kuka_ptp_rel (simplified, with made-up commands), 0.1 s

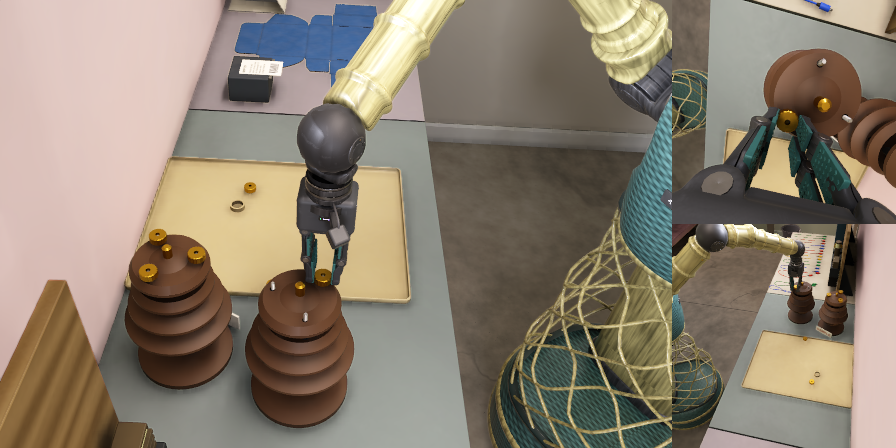R joints 137 10 23 82 -26 -61 -32, 856 -137 1065, 1 1 -100, 82 -57 0, 25. Torso joints 602. Base. Camera 1189 421 1765, -39 -62 -69, -87 49 5

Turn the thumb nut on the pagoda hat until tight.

PTP_REL {A1 0.83, A2 -2.12, A3 -2.59, A4 0.36, A5 3.70, A6 1.04, A7 10.16}
GRIP(19.4)
